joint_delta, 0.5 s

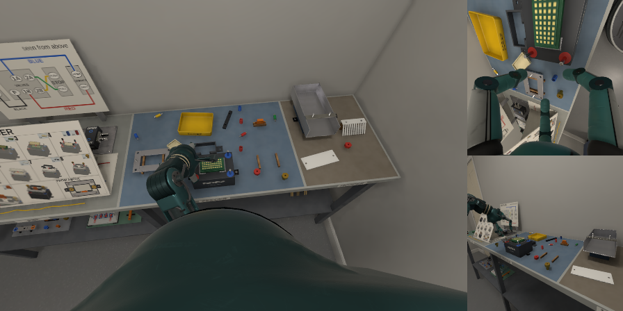R joints -25 0 129 -36 -79 -127, 466 101 1008, 40 12 -91, -80 52 -29, 69, tips 0 -43 152, 37 21 153, -37 21 153. Torso joints 768. Base. Camera 96 -10 1648, 51 -8 -86, -16 -99 0

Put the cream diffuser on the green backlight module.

R447422528535640464501t500500500i500500500m500501500 B500500500
